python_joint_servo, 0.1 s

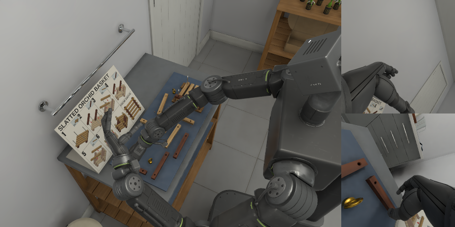R joints 61 8 -93 50 80 -22 -49, 624 41 68, 43 -5 -90, 16 99 3, 24, tips 13 14 104, 13 65 105, 5 36 62, -9 34 55, -18 33 50. L joints 33 23 -6 100 104 -45 29, 568 118 510, -7 -99 16, -95 2 -30, 81, tips 13 10 103, 18 -89 104, 3 -89 105, -11 -90 102, -24 -88 86. Torso joints 804. Base. Camera 280 551 1195, 19 -57 -80, -95 -30 0
right.servo_j([1.069, 0.137, -1.622, 0.872, 1.404, -0.383, -0.863])
right.gripper.move(0.024)
right.move_thumb(0.013, 0.014, 0.104)
right.move_index(0.013, 0.065, 0.105)
right.move_middle(0.005, 0.036, 0.062)
right.move_ring(-0.009, 0.034, 0.055)
right.move_little(-0.018, 0.033, 0.050)
left.servo_j([0.570, 0.394, -0.101, 1.748, 1.808, -0.779, 0.513])
left.gripper.move(0.081)
left.move_thumb(0.013, 0.010, 0.103)
left.move_index(0.018, -0.089, 0.104)
left.move_middle(0.003, -0.089, 0.105)
left.move_ring(-0.011, -0.090, 0.102)
left.move_little(-0.024, -0.088, 0.086)
torso.move(0.804)
base.move(0.000, 0.000, 0.000)

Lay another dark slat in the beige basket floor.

right.servo_j([1.030, 0.062, -1.569, 0.739, 1.502, -0.376, -1.030])
right.gripper.move(0.025)
right.move_little(-0.017, 0.033, 0.049)
